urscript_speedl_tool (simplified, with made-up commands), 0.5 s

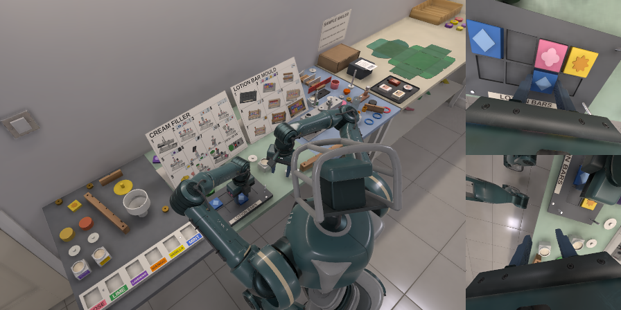R 148 889 722, 0 100 0, -92 0 38, 48. L -12 1024 695, 0 100 0, 79 0 62, 43. Base. Camera 1056, -3 73 68, 100 5 0

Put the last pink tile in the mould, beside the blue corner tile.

right: speedl(in_tool([0.000, 0.000, 0.000, 0.00, 0.00, 0.00]), a=5)
right: rq_move(144)
left: speedl(in_tool([0.000, 0.000, -0.008, 0.00, 0.00, 0.00]), a=5)
left: rq_move(120)
set_base([0.000, 0.000, 0.000])
